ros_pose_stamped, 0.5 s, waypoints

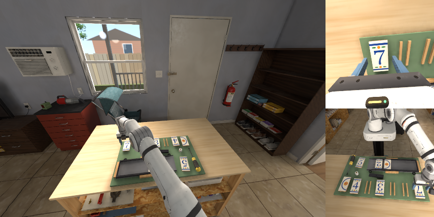R 716 334 54, -1 -1 -100, -3 -100 1, 72. Camera 14 136 749, 87 -14 -48, -16 -99 0
pose: {position: {x: 0.7161, y: 0.3345, z: 0.0536}, orientation: {x: 1.000, y: -0.015, z: -0.004, w: 0.006}}
gripper: {position: 0.0721}

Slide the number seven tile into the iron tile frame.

pose: {position: {x: 0.7151, y: 0.3341, z: 0.0339}, orientation: {x: 1.000, y: -0.015, z: -0.005, w: 0.002}}
